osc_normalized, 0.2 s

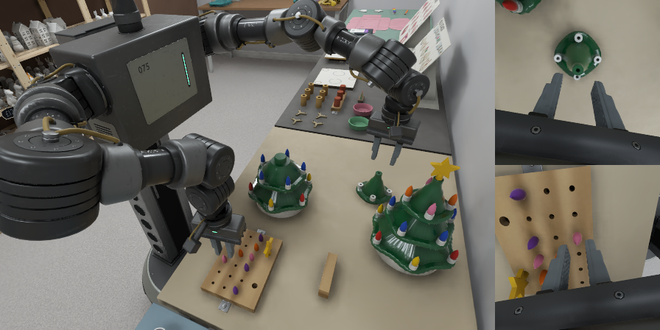R 433 -225 874, 0 1 -100, -97 -24 0, 21. L 697 181 960, 0 0 -100, -100 9 0, 38. Base. Camera 723 -514 1460, -44 64 -63, 86 51 -8

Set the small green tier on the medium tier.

[-0.002, -0.023, -0.099, -0.004, -0.002, 0.001, 0.61, 0.001, -0.002, 0.000, 0.000, 0.000, 0.000, 0.31, 0.000, 0.000, 0.000]
